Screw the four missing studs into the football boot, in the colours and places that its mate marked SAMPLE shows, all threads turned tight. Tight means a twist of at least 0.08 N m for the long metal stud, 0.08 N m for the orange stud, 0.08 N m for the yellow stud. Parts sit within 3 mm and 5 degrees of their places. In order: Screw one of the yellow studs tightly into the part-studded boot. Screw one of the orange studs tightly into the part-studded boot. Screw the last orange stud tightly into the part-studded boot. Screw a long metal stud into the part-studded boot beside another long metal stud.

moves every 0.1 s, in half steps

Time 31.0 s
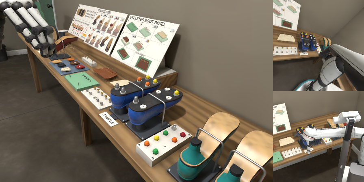C529 R421538378500600500600500493136t521485675i530648677m506649678r482650673l460647646e403467273

R500498498
B500504500
B500515500
R502500500 B500530499
B500544499
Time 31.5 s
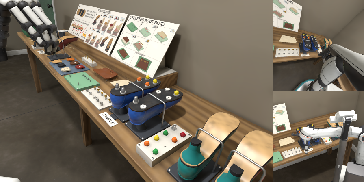C529 R422538386500600501600500493136t521485675i530648677m506649678r482650673l460647646e404467279

B500554499
B500559499
B500558499
B500553500
B500546500
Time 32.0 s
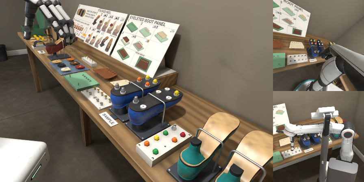C529 R424538416500600500600500492136t521484675i530648677m506649678r482650673l460647646e406467308

B500535499
B500519499
hold
hold
hold
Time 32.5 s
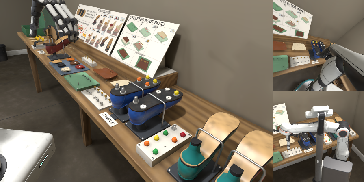C529 R425538423500600500600500492136t521484675i530648677m506649678r482650673l460647646e407467318

hold
hold
Ri499500500m500493500r500499500
Ri496500500m500459494r500474501l501492504
Ri494500500m501424465r501432485l504456508
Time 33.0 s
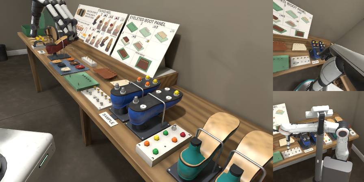C529 R425538423500600500600500492129t521485675i527648677m505623676r482634674l461642649e407467318

Ri493500499m503427439r503412443l509416484
Rm504457437r503439428l509419444
Rr502477441l507456433
Rr501498474l502491459
Rm500499496l500502488
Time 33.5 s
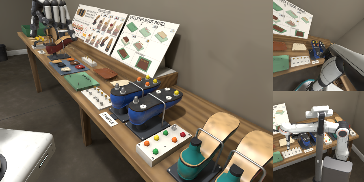C529 R425538423500600500600500492097t521484675i522643678m509562607r486557596l470554589e407467318

R502498496500498500500t500502501i500499500r500500497l500501495
R519504487500490500500t500507501i500494500r500500498
R539510474500480500500t500511501i500491500
R560518461502468500500t500514501i500492499
R576522452502458500500i500491499
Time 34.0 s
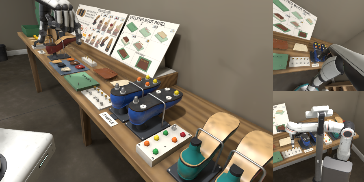C529 R435541417499600500599501511077t522498679i522632678m509562605r486557594l469555585e408467308

R585524446502452500500i500489500
R589526444502450500500t499503498i499488500
R585526446502454498500t500508499i500488500
R581524448502456498500t500511500i500489500
R572522451502460498500t500512500i500488500
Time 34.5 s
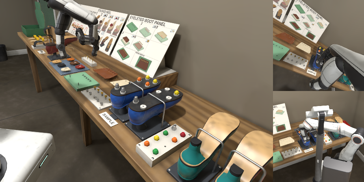C529 R457549404498600499585502553057t522509677i522614678m509562605r486557594l469555585e400471287

R566518457502464496500t500512500i500488500
R562518461502468496500t500511500i500488500
R560516463502470498500t500511500i500488500
R556516465502472498500t500510500i500488500
R554514467502472498500t500510500i500487500
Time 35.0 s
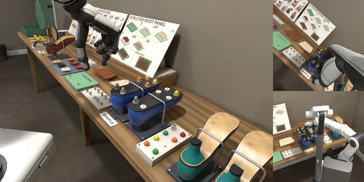C529 R471553395499600499567501574033t521525677i522597678m509561605r486557594l469555585e388472289

R554514467502474498500t500511500i500494500
R556516467502474498500t500511500i500494500
R556516465500474500500t500511500
R556518463500474500500t500511500
R568522457500482498500t500507498i501491497m500500499r500500499l501501499
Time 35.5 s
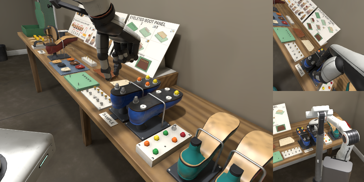C529 R488558386499600500545500590010t522543677i522587678m509562605r486557594l469555585e391469302

R582526450t500501500i500499500m500501500r500501500l501501500
R589528446500500500500t500499500i499500500
R589528446t501511498i501492498m500500498r500500498l500500498
R587528446t500501500i500502500m500500501r500499500l500499500
R587530446t500501501
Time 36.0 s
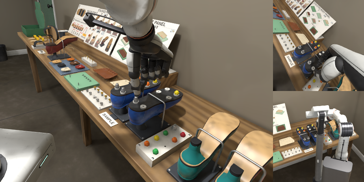C529 R512566372499600500543500590002t522548675i523582677m509562605r486557593l470555584e407467312

R581542448r500500501l500500501
R572558453
R550578468
R525592483l501500500
R506596492
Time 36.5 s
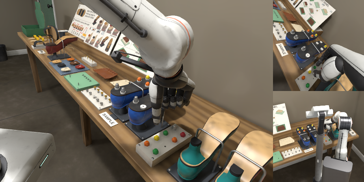C529 R526586363498600500544501590007t522546677i522587678m509562606r486557594l470555585e428469316

R498590498
R496570500
R496550500
R496524500
R496506500
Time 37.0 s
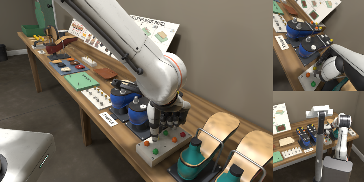C529 R526600363499600500544501590007t522546677i522587678m509562606r486557594l470555585e437472317

hold
hold
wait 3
R496498498
hold
hold
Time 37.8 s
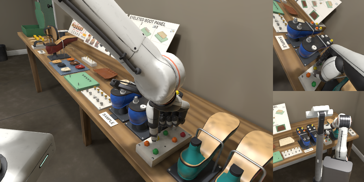C529 R526600363500600500544500590007t522546677i522587678m509562606r486557594l470555585e436472317

hold
R504502502
R508506506
R504506504
R500502500
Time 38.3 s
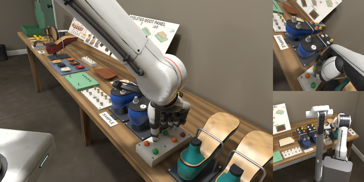C529 R527601364500600500544501590007t522546677i522587678m509562606r486557594l470555585e438472318

hold
hold
R498506500t500506499i500496500
R498514500
Rt500506500i500496500
R498502498t499504500i500496500
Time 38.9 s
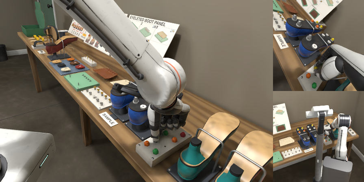C529 R527603364500600500544500590001t522551676i522583678m509562606r486557594l470555585e439473318

Rt500501500i500498500m500500499
Rt500504498i501495498m500500497r500501498l500500498
Rm500499495r500501496l500501497
Rt500507498i501493498l500501497
Rm500500496r500500496l501501497
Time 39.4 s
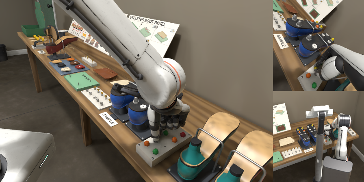C529 R527603364500600500544500590000t521551676i523581677m509562602r486558591l470556582e439473318

R498494498t501507499
R498492498m500500498
R498492498r500501499l500500499
R498492498
R500492498
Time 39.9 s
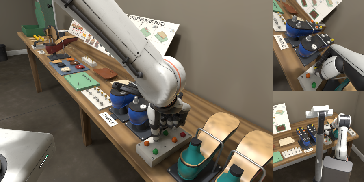C529 R527602364500600500544500590000t522552677i523581678m509562599r486558588l470557579e438472318

R500490500
R498484500
R498474498
R498454498
R500434498
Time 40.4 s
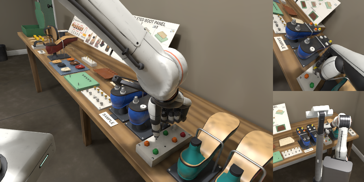C529 R527596364500600500544500590000t522552677i523581678m509562599r486558588l470557579e435471317

R500414500
R500404502500496502500
R501402512500480502500
R507410526500460502500
R515438555500448502500
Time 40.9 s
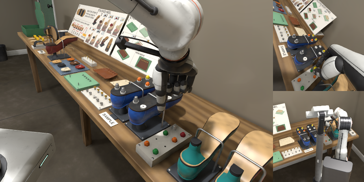C529 R527574366501600500534500594000t522552677i523581678m509562599r486558588l470557579e428469316

R522468581500444502500
R525490595500442502500
R525498597500440502500
R525500595502440502500
R523500595502442502500
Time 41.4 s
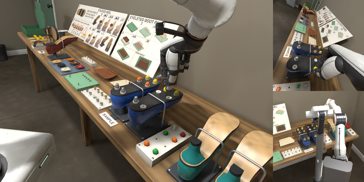C529 R534567391500600499476501597000t522552677i523581678m509562599r486558588l470557579e452480328

R522502587502448502500
R520504579502454502500
R517510565502458500500
R513522553502464500500
R508530536502472500500
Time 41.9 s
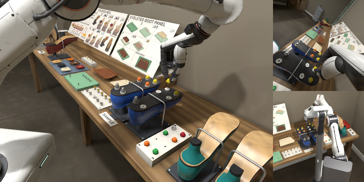C529 R540570411500600499437501578000t522552677i523581678m509562599r486558588l470557579e472502343

R503532518502484500500
R500522504
R498508498
hold
R498498498500500500500
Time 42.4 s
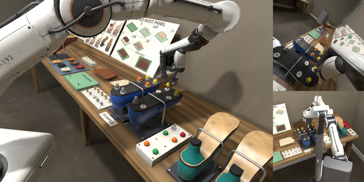C529 R540575414500600500432500573000t522552677i523581678m509562599r486558588l470557579e474508346

hold
hold
R498506500
R496514500
R496516500
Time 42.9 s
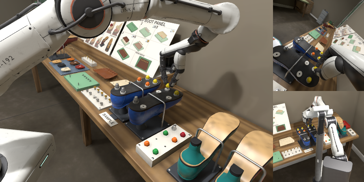C529 R540576414500600500432500573000t522552677i523581678m509562599r486558588l470557579e475508346

R498510498500504500500
R498504498500528500500
R498502498500554498500
R498502496500568498500
R496502496502576498500
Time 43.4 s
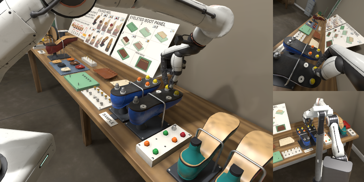C529 R540578414499600499460501591000t521552677i523580678m509562599r486558588l470557579e467497342

R496502498502580496500
R496502498502582496500
R496502498502576496500
R496502498500568496500
R496502500500564496500
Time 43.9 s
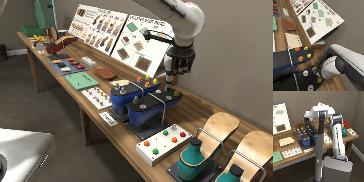C529 R540578414498600500529501596000t521552677i523580678m509562599r486558588l470557579e450481335

R496500500500542496500t503507498i501496499m500500499
hold
R496502500500504498500
hold
hold
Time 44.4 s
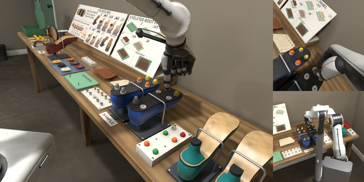C529 R540578413500600500547500588000t521552677i523580678m509562598r486558588l470557579e445478334

R496498500i500497499
R496494498t501503499i500499499
Rt500499500i500501500
R496496498t500498500i500501500
Rt500498500i500502500
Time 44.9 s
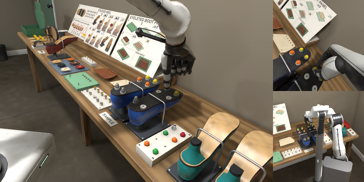C529 R540578413500600500547500588000t521550677i523581678m509562598r486558588l470557579e445478334

Rt500497500i500502500
Rt500496500i500504500
Rm500500502r500500501l500500501
Ri499503500m500500503r500500503l500500502
Rm500499504
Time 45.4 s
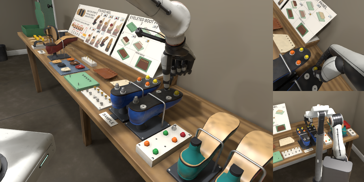C529 R540578413500600500547500588006t521546677i523585678m509562601r486558589l469557581e445478334

Rt501500500m500500503r500500503l500500502
Rm500500503r500500503l500500502
Rm500501503
Rr500499502l501500502
R506500496l501499501
R520506499l501499501
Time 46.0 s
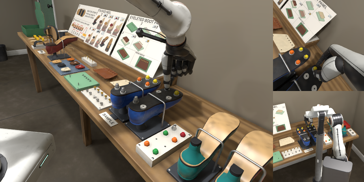C529 R541578413500600500547500588006t521546677i522586678m509562605r486557594l470556584e445478334

R510508506
R477504519
R455498512t500502500
R460498490
R493496470t502504499
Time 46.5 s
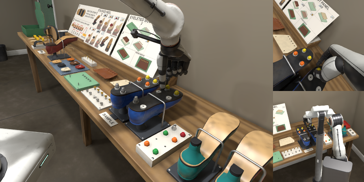C529 R536579414500600500547500588006t521547677i522586678m509562605r486557594l470556584e443477333

R530496463t501501500
R543498480
R536504504t500499500
R503504526
R466500532
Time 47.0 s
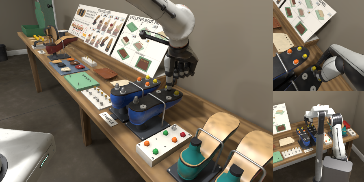C529 R542579414499600500547500588008t519545677i522586678m509562605r486557594l470556584e447479334

R453496516
R462496490
R495494470t503503500
R530496463t501501500
R543498480
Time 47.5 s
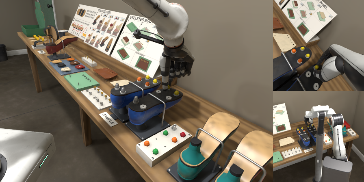C529 R540579411500600500547500588007t522547677i522589678m509562605r486557594l470556584e444477333

R534504504t499500500
R503504526
R468498533
R455496514
R460496490t504503499
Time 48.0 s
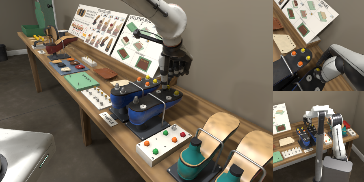C529 R537579415500600500547500588007t520545677i522586678m509562605r486557594l470556584e444478334

R493494472t503503499
R530496465t501501500
R545500480
R534504504
R503502524
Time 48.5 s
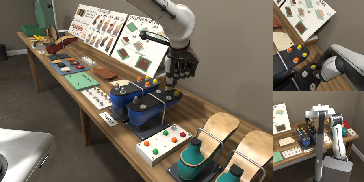C529 R543580412499600500547500588006t522547677i522586678m509562605r486557594l470556584e447479334

R466498532
R455496516
R462496492
R493494472
R530496463
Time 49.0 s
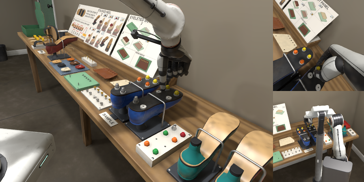C529 R537579413500600500547500588006t521547677i522586678m509562605r486557594l470556584e443476333

R543498480
R534504504
R503504526
R468500533
R453496516
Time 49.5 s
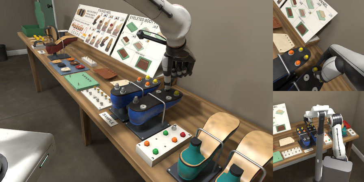C529 R541580415500600500547501588009t518544677i522586678m509562605r486557594l470556584e446479335

R460496492
R493494472t503504499
R530496463t500501500
R543498480
R534504504t499499500
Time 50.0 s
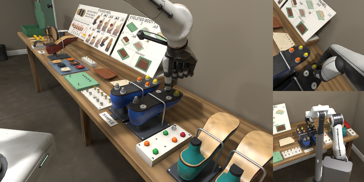C529 R542579411500600500547500588006t521547677i522587678m509562605r486557594l470556584e445478333

R505504524
R468498533
R453496516
R460496492t505503500
R493496470t503504499
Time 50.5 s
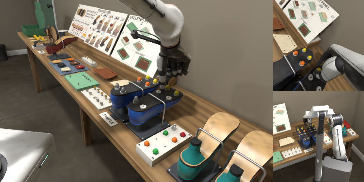C529 R536580415500600500547500588007t521546677i522586678m509562605r486557594l470556584e443477334

R530496463t501501500
R539496472
R525500481
Ri500496500
hold
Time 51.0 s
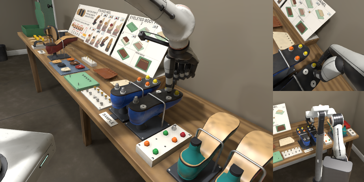C529 R542579409500600500547500588006t522547677i522586678m509562605r486557594l470556584e446478333

Ri500499500
hold
R498498502
R503500514
R505502528
R482500533i500501500
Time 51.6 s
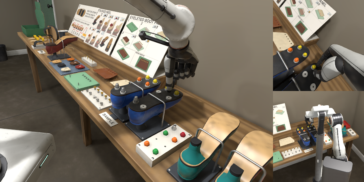C529 R543580413499600500547500588006t522547677i522585678m509562605r486557594l470556584e447479334

R459498526
R456496504
R475496479t504505499
R514494465
R539496470t500501500
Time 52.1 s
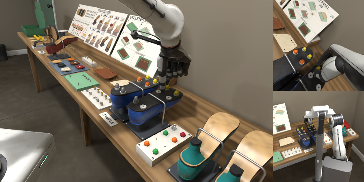C529 R537579412500600500547500588007t522547676i522588679m509562605r486557594l470556584e443477333

R542500492
R521504515i500496499
R484502531t500499500i500499500
R457498526
R454496504
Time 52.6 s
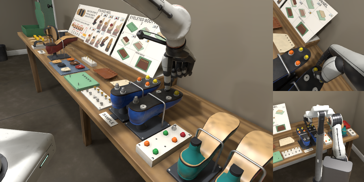C529 R539580415499600500547501588010t518543677i522586678m509562605r486557594l470556584e446478335

R475496481t504505499
R514496465
R539496470t500501500
R540500492
R519504517i500496499
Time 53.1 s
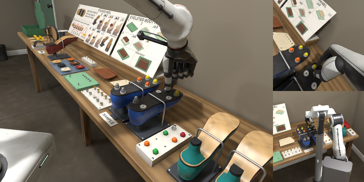C529 R541579411500600500547500588007t522547676i522588679m509562605r486557594l470556584e446478333

R484502531
R457498526
R456496504
R475494481t505505499
R514494465t501502500
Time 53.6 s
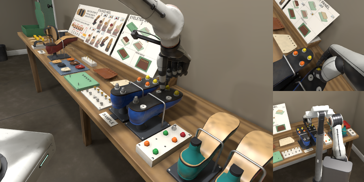C529 R536580414500600500547500588006t521547677i522586678m509562605r486557594l470556584e443477333

R540496468
R540502492t499500500
R519506517
R482502531
R457496526
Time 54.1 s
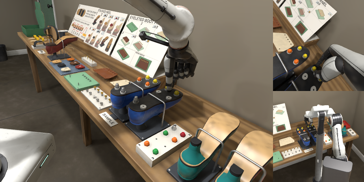C529 R543580414499600500547500588006t520546677i522586678m509562605r486557594l470556584e447479335

R456494504
R475496481t505504499
R514496465
R539496470t501500500
R542502492t499500500
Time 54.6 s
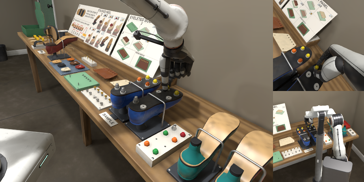C529 R539579412500600500547500588007t522547676i522589679m509562605r486557594l470556584e445477333

R519504517
R484502531
R457498526
R456496504
R473496481t506504500
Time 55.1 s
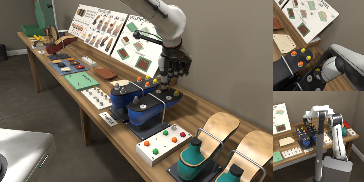C529 R538580416499600500547500588009t518544677i522586678m509562605r486557594l470556584e444477334

R512496467t502502500
R539496470
R542500492t499500500
R521504515
R484502531
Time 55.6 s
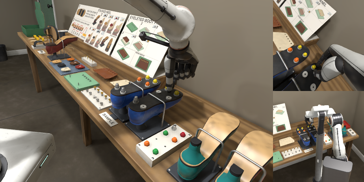C529 R543580413499600500547500588005t521547677i522586678m509562605r486557594l470556584e448479334

R457498528
R461496510
R482498493t505505499
R507500482
R515502483t501501500
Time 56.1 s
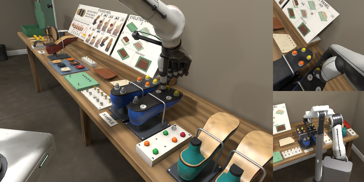C529 R538580414500600500547500588005t522547676i522586678m509562605r486557594l470556584e444478334

R512502491
hold
Rt499499500i499501500
hold
Rt499503500i499499500
Rt500505500i500501500
hold
Rt500504498i501497499
R498500498500502500500t500507497i501493498m500499497r499500498l500500498
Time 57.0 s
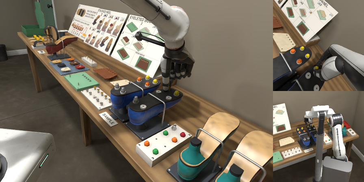C529 R540581413500600500547500588003t522549677i523585678m509562605r486557594l470556584e446478334

R498500498500516500500t500508497i501492498m500499495r499500496l500501497
R498500498500532500500t500509498i501492498r500500496l501500496
R498500498500538498500t501509498i501492498m500500496r500500496l501501496
R498500498498540498500t502511497i501492498m500500496r500501496
R498500498498540498500i501491497m500500496l500501497
